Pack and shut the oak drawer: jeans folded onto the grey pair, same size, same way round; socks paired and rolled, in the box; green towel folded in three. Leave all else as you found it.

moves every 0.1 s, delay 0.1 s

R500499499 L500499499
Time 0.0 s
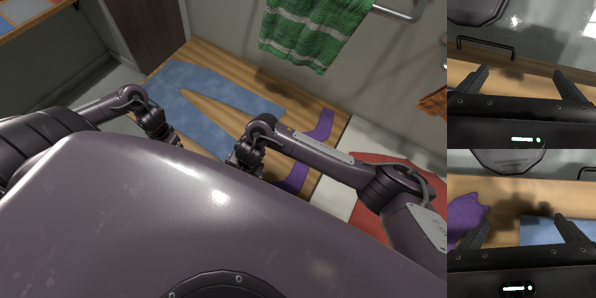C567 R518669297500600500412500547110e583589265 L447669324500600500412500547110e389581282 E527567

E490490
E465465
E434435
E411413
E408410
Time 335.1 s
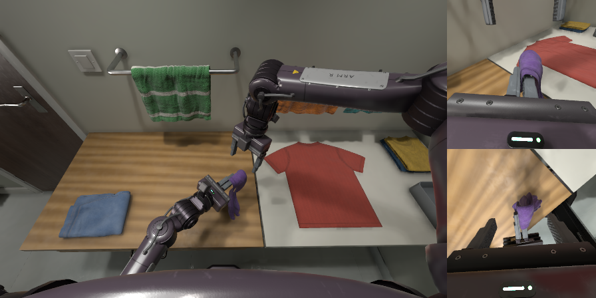C552 R517628336485598485570500428086e584540304 L510645332570521568567514427004e431621216 E500552

hold
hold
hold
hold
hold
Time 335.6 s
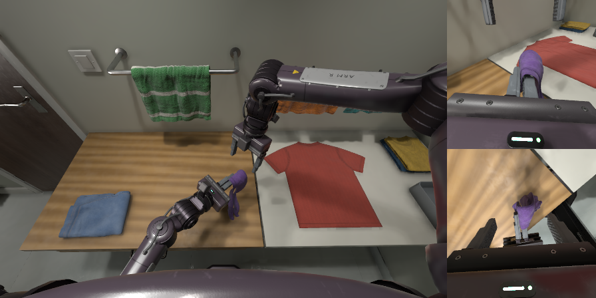C552 R517628336485598485570500428086e584540304 L510645332570521568567514427004e431621216 E500552

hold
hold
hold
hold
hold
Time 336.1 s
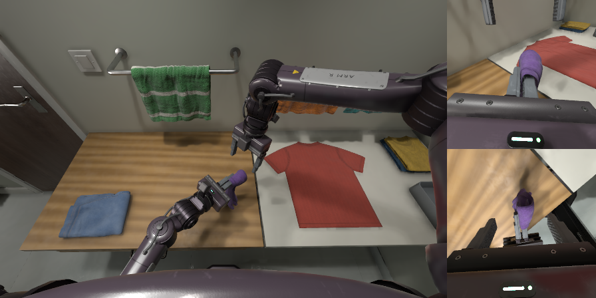C552 R517628336485598485570500428086e584540304 L510645332570521568567514427004e431621216 E500552

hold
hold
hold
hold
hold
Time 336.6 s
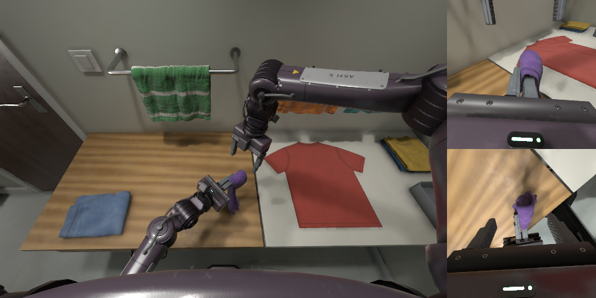C552 R517628336485598485570500428086e584540304 L510645332570521568567514427004e431621216 E500552

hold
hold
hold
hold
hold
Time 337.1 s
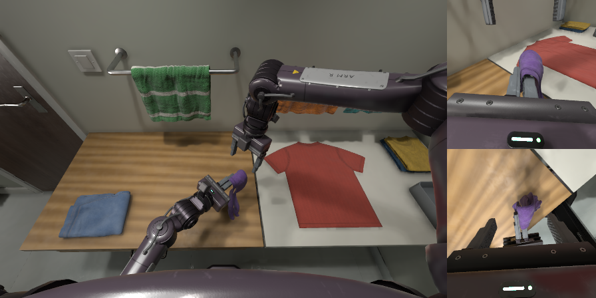C552 R517628336485598485570500428086e584540304 L510645332570521568567514427004e431621216 E500552

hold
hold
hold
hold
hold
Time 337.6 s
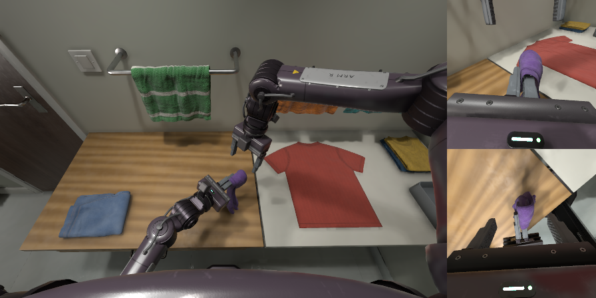C552 R517628336485598485570500428086e584540304 L510645332570521568567514427004e431621216 E500552

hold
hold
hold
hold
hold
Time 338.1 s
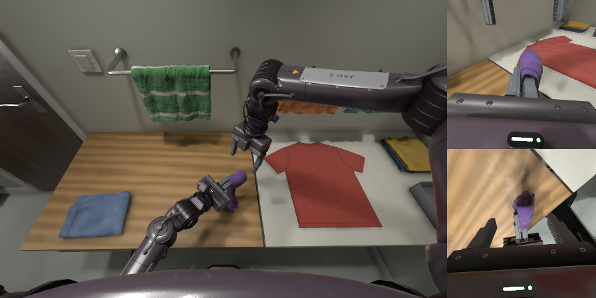C552 R517628336485598485570500428086e584540304 L510645332570521568567514427004e431621216 E500552

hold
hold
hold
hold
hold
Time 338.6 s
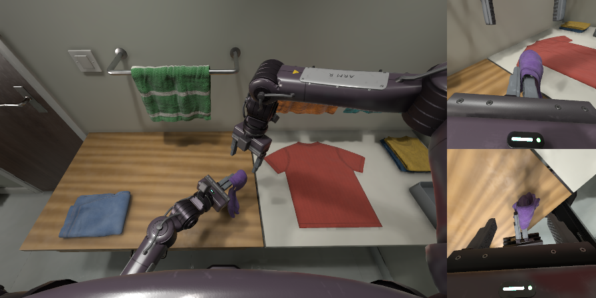C552 R517628336485598485570500428086e584540304 L510645332570521568567514427004e431621216 E500552

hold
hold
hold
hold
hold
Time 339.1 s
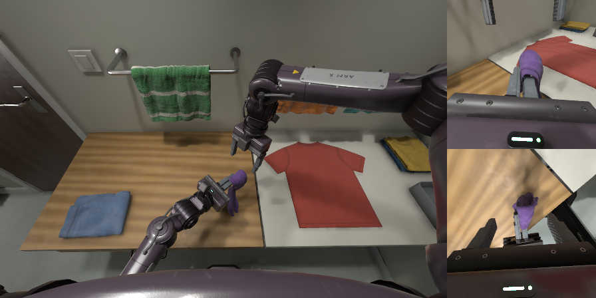C552 R517628336485598485570500428086e584540304 L510645332570521568567514427004e431621216 E500552

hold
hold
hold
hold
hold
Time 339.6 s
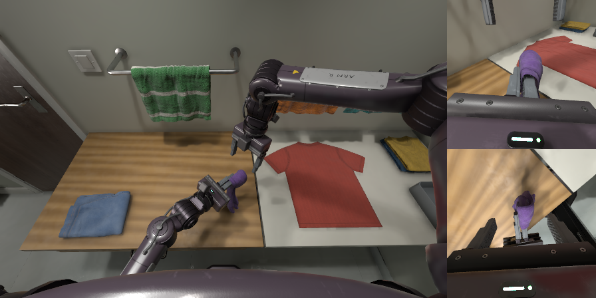C552 R517628336485598485570500428086e584540304 L510645332570521568567514427004e431621216 E500552

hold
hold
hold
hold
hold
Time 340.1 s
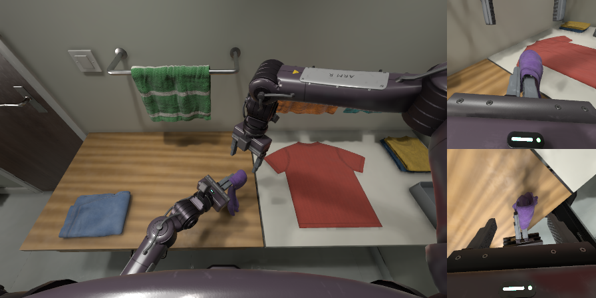C552 R517628336485598485570500428086e584540304 L510645332570521568567514427004e431621216 E500552

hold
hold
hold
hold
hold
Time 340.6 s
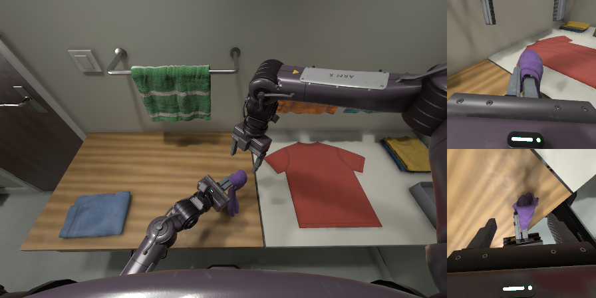C552 R517628336485598485570500428086e584540304 L510645332570521568567514427004e431621216 E500552

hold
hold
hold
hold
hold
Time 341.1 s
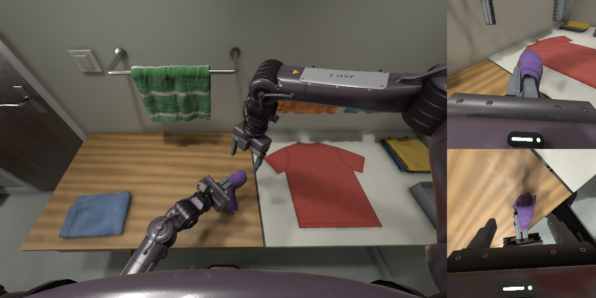C552 R517628336485598485570500428086e584540304 L510645332570521568567514427004e431621216 E500552

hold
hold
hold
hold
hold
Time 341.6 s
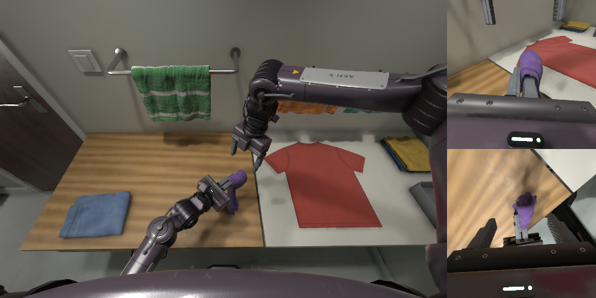C552 R517628336485598485570500428086e584540304 L510645332570521568567514427004e431621216 E500552

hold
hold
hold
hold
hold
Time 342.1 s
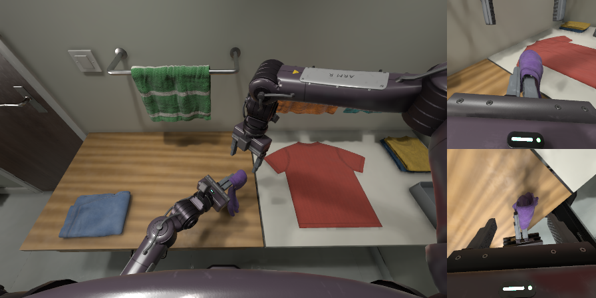C552 R517628336485598485570500428086e584540304 L510645332570521568567514427004e431621216 E500552

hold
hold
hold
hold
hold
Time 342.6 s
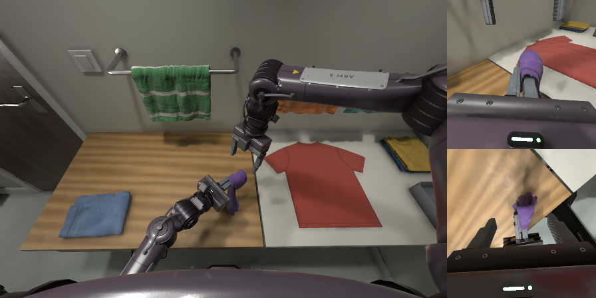C552 R517628336485598485570500428086e584540304 L510645332570521568567514427004e431621216 E500552

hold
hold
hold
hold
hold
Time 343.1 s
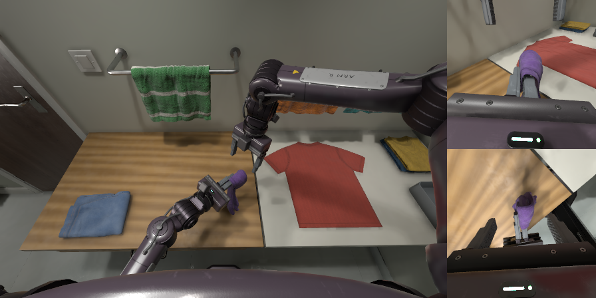C552 R517628336485598485570500428086e584540304 L510645332570521568567514427004e431621216 E500552

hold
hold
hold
R511499498501502501497e511496495 L499499499501500501500e506499500
R522498497501505503500e522493489 L499498499502501502500e508499498
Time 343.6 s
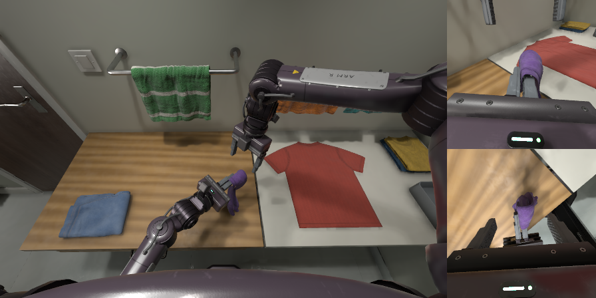C552 R520628336484598486568501427086e587539303 L510645332570521569567515427004e433621215 E500552

R527498497501506503500e527495486 L500497498502501502500e507500499
R527498497501506503500 L500497498502501502500e506501499
R526498497501506503500 L499497498503501502500e506500499
R525498498501506503500 L498497498503501502500e506500499
R525498498501506503500 L498497499502501502500e506501500
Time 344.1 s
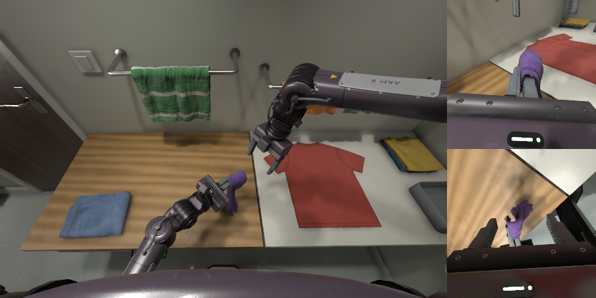C552 R533627335477597490560506420083e601539294 L510644332570521568565521427004e435621214 E500552

R526497497500506503500 L498497498502501502500e506501500
R526497497500505502497 L498497498502502502500e506500500
R525498497501505502500 L498497498502502502500
R525498498501506503500 L498496498502501502500
R523498498500507503500 L497496497502501502500
